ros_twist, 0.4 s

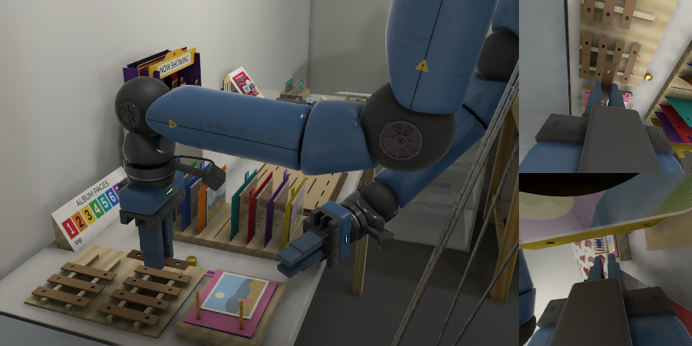R 295 157 51, 24 96 -13, 5 -15 -99, 13. L 430 298 92, 1 0 -100, 26 -97 0, 17. Base. Camera -43 731 509, 51 -75 -42, -82 -57 0

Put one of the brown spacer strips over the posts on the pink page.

right_twist: {linear: {x: 0.000, y: 0.000, z: 0.000}, angular: {x: 0.00, y: 0.00, z: 0.00}}
right_gripper: {position: 0.013}
left_twist: {linear: {x: -0.194, y: 0.017, z: -0.005}, angular: {x: 0.00, y: 0.00, z: 0.00}}
left_gripper: {position: 0.000}
cmd_vel: {linear: {x: 0.000, y: 0.000}, angular: {z: 0.000}}
